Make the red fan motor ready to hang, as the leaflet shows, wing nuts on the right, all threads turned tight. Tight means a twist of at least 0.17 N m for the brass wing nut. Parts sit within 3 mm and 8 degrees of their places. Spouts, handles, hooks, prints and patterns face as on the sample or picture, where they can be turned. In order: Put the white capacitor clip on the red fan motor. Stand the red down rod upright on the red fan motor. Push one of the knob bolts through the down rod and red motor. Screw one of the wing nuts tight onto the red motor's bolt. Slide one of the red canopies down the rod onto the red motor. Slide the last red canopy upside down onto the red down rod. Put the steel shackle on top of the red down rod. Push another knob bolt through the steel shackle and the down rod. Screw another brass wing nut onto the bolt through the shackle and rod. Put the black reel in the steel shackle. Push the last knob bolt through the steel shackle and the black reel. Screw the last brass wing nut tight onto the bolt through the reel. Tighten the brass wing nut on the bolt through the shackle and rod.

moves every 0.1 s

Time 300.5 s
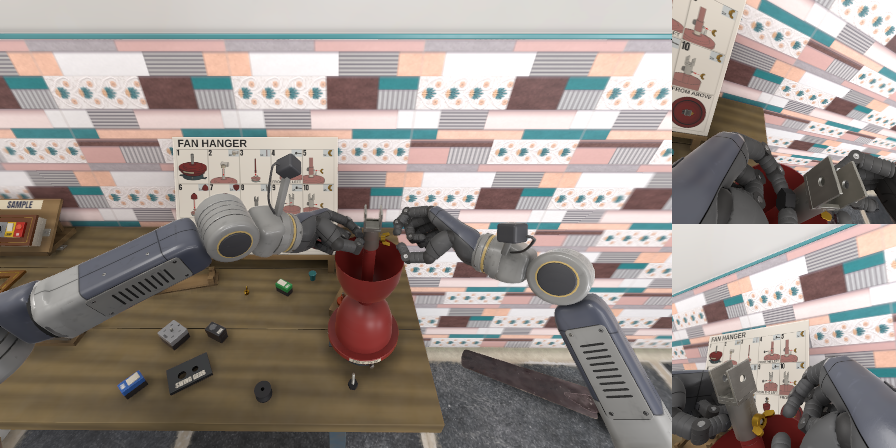C536 R525584353415550515496465594006t517532606i518563608m506543572r490542562l478540556e597619264 L513584352589545491502477403005t518467606i520441608m506455563r490457556l478458551e399573297 E500536

R496500499533498501500m500501501l500500502 L501499497472501499500
R496501500531498501500 L500499498475501499500
R497500500521499500500r500499501l501500502 L500499498483501500500
Rm500500501r500499501
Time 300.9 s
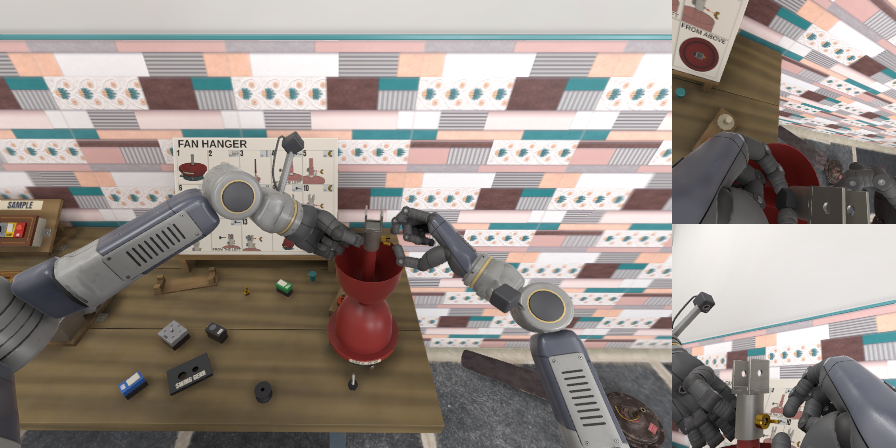C536 R524584354414537534494425566006t517532606i518563608m506544574r490542564l478540558e585629257 L513584351589537472501439421005t518467606i520441608m506455563r490457556l478458551e404572301 E500536

R500499498502500500500
Rr500499501l500499501
hold
Rr500499501
hold
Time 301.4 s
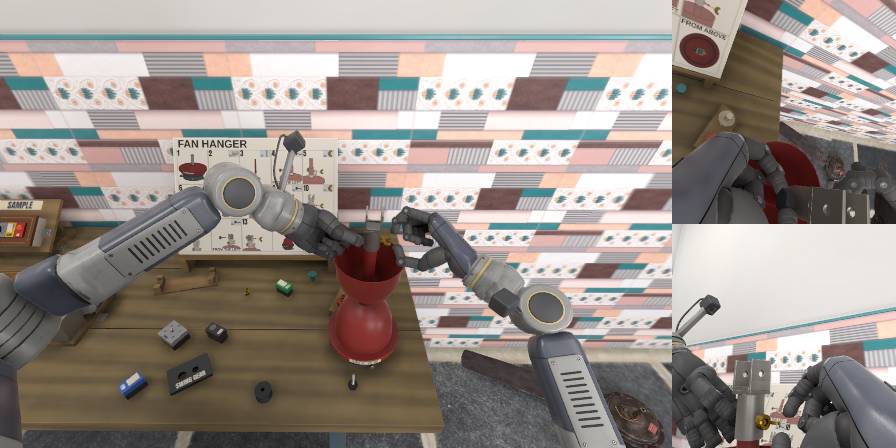C536 R524584354414536535494424564006t517532606i518563608m506543574r490540566l478539559e584629257 L513584351589537472501438421005t518467606i520441608m506455563r490457556l478458551e404572301 E500536

hold
hold
R491499497500497500500t500505501i501494500 L500499498500497500500t502487494
R484498495500496500500 L500499498500496500500t502488494i501514491
R488498496500497500500t500504500
